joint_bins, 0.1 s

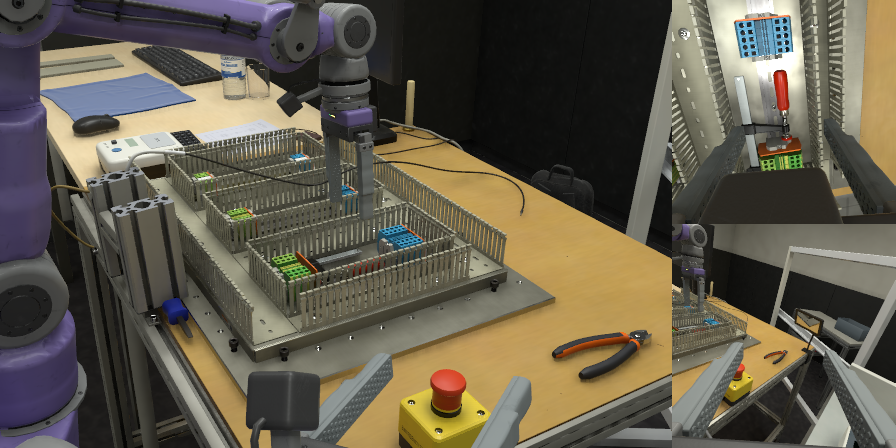R joints 14 11 107 88 91 72, 486 -63 297, 23 97 -7, 96 -22 17, 80. L joints 50 4 100 13 86 -7, 281 489 146, 8 -8 -99, 69 -71 12, 79. Torso joints 284. Camera 520 -428 593, -24 86 -45, 96 27 0

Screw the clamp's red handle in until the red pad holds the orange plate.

128 128 128 128 128 128 255 126 124 125 125 127 130 255 128
